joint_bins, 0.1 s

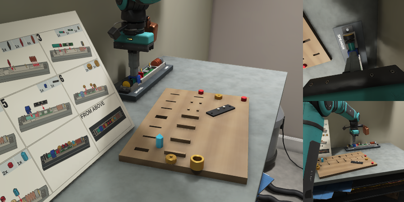R joints 19 23 85 0 72 54, 832 -260 61, 0 -1 -100, 95 30 0, 0. Camera 218 395 358, 58 -71 -40, -77 -64 1

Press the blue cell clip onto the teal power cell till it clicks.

128 129 129 128 126 128 0
